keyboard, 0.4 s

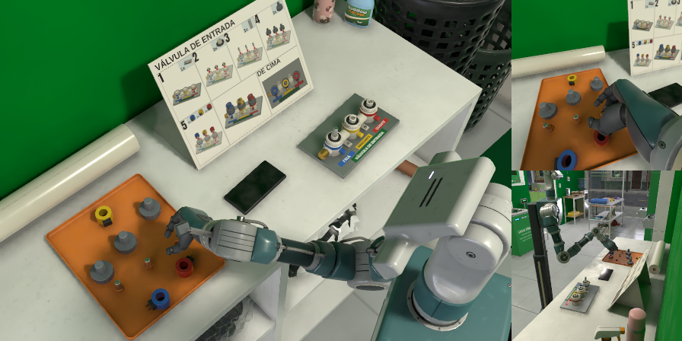R -180 1131 625, -60 79 -12, -18 1 98, 13, tips 15 27 124, 15 67 126, 7 44 74, -10 40 66, -22 39 60. Base. Camera 2127, 0 81 58, 100 -1 0

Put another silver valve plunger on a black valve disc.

> a49 f7 s41 q2 l1
